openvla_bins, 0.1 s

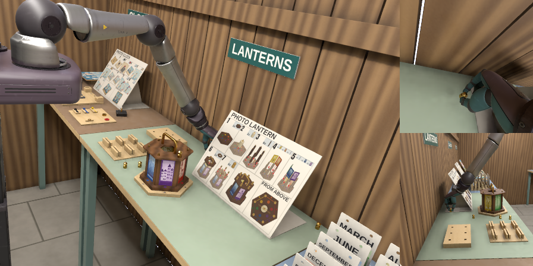R 49 83 1428, -10 92 38, 98 4 17, 1, tips 15 35 124, 16 58 126, 6 44 67, -9 40 59, -20 38 56. Base. Camera 646, 16 -92 -37

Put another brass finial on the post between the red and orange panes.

129 118 126 128 126 127 0 128 128 128 128 128 128 128 128 128 128 128 128 128 128 128 128 128 128
